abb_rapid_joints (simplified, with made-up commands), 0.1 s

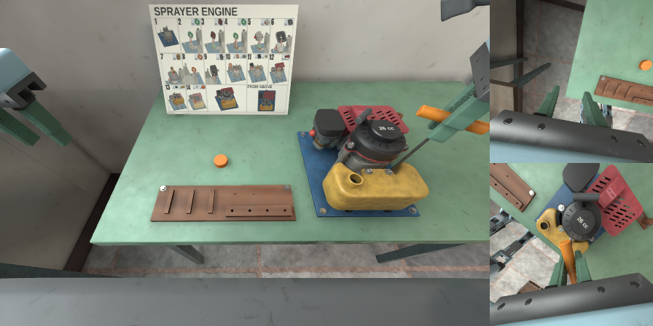R joints 145 62 -84 118 113 -107 3, 412 -294 208, 0 0 -100, 85 -53 0, 15. L joints 146 66 -89 119 -70 105 -125, 414 320 187, 0 1 -100, 0 -100 -1, 44. Torso joints 328. Base. Head 0 54. Camera 212 0 398, 58 0 -81, 0 -100 0
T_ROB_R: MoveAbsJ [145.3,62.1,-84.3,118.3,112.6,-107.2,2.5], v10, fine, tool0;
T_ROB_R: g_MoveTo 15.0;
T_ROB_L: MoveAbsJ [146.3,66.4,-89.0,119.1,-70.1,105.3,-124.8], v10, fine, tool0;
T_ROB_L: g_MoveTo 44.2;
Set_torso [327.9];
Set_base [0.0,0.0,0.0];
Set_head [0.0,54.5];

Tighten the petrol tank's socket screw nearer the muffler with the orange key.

T_ROB_R: MoveAbsJ [144.7,61.9,-83.1,118.2,112.6,-107.8,-24.3], v50, fine, tool0;
T_ROB_R: g_MoveTo 0.0;
T_ROB_L: MoveAbsJ [146.6,66.4,-88.9,119.0,-69.9,105.5,-124.7], v20, fine, tool0;
Set_torso [325.8];
